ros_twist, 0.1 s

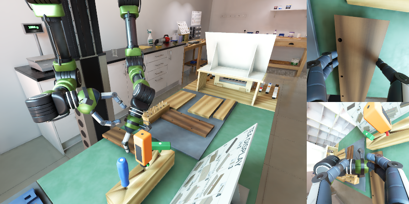R 442 -222 230, 60 61 -52, 8 -69 -72, 41, tips 0 -30 145, 12 28 147, -12 28 147. L 438 -150 32, 1 0 -100, 0 -100 0, 83, tips 0 49 145, 12 -51 147, -12 -51 147. Base. Camera 847 -538 534, -55 70 -46, 79 61 -1

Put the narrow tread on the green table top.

right_twist: {linear: {x: 0.000, y: 0.000, z: 0.000}, angular: {x: 0.00, y: 0.00, z: 0.00}}
right_gripper: {position: 0.041}
right_thumb: {thumb_x: 0.000, thumb_y: 0.000, thumb_z: 0.000}
right_index: {index_x: 0.000, index_y: 0.000, index_z: 0.000}
right_middle: {middle_x: 0.000, middle_y: 0.000, middle_z: 0.000}
left_twist: {linear: {x: -0.001, y: 0.000, z: -0.017}, angular: {x: 0.03, y: 0.07, z: 0.00}}
left_gripper: {position: 0.068}
left_thumb: {thumb_x: 0.000, thumb_y: 0.000, thumb_z: 0.000}
left_index: {index_x: 0.000, index_y: 0.000, index_z: 0.000}
left_middle: {middle_x: 0.000, middle_y: 0.000, middle_z: 0.000}
cmd_vel: {linear: {x: 0.000, y: 0.000}, angular: {z: 0.00}}
